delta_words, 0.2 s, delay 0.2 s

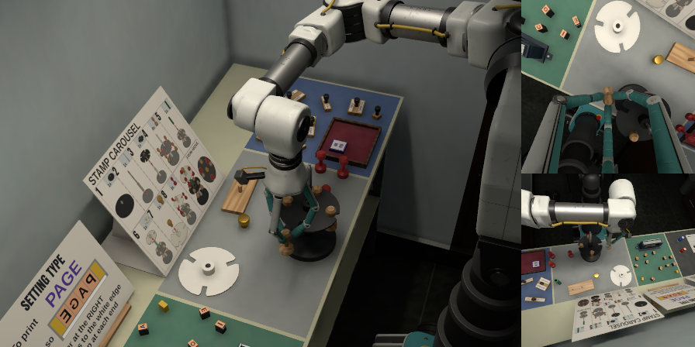R 9 1007 853, -1 100 0, 41 0 91, 18, tips 0 -15 199, 14 8 199, -13 7 199. Base. Camera 1140, -3 70 71, 100 4 0

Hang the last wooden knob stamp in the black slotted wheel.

R right 17 down 1 away 9 ccw 2 close 15t500509497i488493496m513493495 B500500500
